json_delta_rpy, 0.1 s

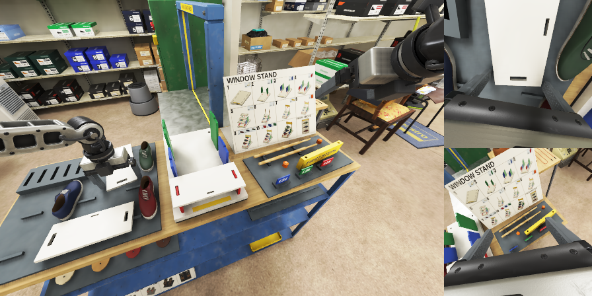R 467 -279 1181, 68 1 -73, 0 -100 0, 110. L 434 348 884, -4 -1 -100, 31 -95 0, 108. Base. Camera 122 1 1339, 72 0 -69, 1 -100 0

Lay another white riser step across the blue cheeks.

{"left": {"position": {"x": 0.0, "y": 0.0, "z": 3.5}, "grip": 1.00}}
